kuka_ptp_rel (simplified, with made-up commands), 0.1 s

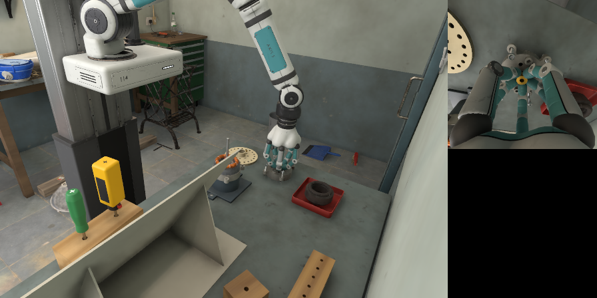R joints -23 58 92 0 30 61, 577 224 886, 0 0 -100, 79 -61 0, 16, tips 0 -17 144, 15 -5 143, 9 12 144, -9 12 143, -16 -5 143. Torso joints 844. Base. Camera 852 -571 1408, -46 73 -50, 83 55 4

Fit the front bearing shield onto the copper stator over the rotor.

GRIP(25.1)
